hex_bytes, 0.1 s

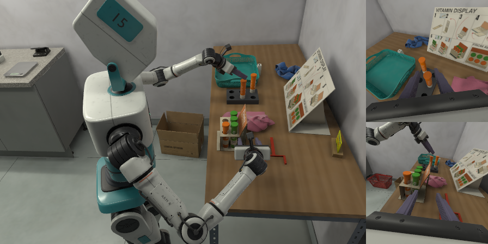R 214 843 892, 9 42 90, 100 -2 -9, 60. L 255 783 1349, 69 64 33, 44 0 -90, 48. Base. Camera 966, -5 63 78, 100 8 0

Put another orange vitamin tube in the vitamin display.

80080080080080080087F7ED8028518008008009FB800800800
